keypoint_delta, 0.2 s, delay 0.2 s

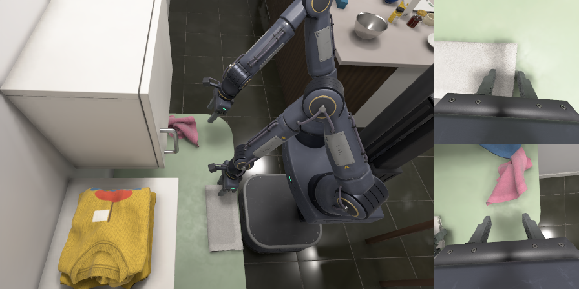R 42 776 618, -37 93 -1, -4 0 100, 60. L 96 917 352, -26 96 -13, -4 12 99, 42. Base. Camera 1735, 8 85 52, 100 -9 0

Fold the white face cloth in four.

R500500500 L500502500502498484500501514 B500500500
